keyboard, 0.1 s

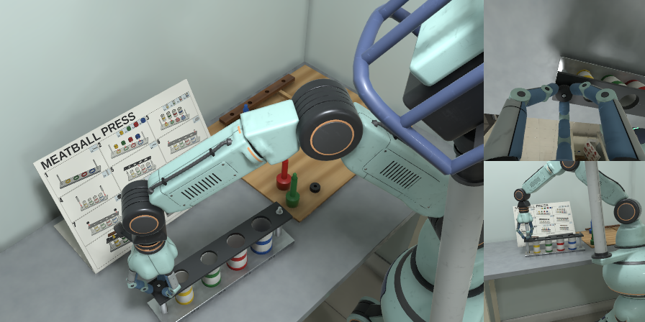R -176 1010 607, 0 100 -1, 93 0 36, 22, tips 0 -19 146, 16 9 146, -17 10 145. Base. Camera 1128, 0 73 69, 100 0 0

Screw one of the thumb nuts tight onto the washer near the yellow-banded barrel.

> q2 x15 thumb 0 -5 2 index 5 3 3 middle -4 3 3
